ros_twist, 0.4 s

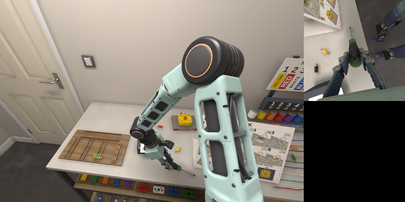R 343 103 108, 0 -47 -88, -100 -1 0, 31. Base. Camera 5 146 773, 77 10 -63, 13 -99 0

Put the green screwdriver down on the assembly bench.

twist: {linear: {x: 0.000, y: 0.048, z: -0.121}, angular: {x: 0.43, y: 0.00, z: 0.02}}
gripper: {position: 0.000}
cmd_vel: {linear: {x: 0.000, y: 0.000}, angular: {z: 0.000}}
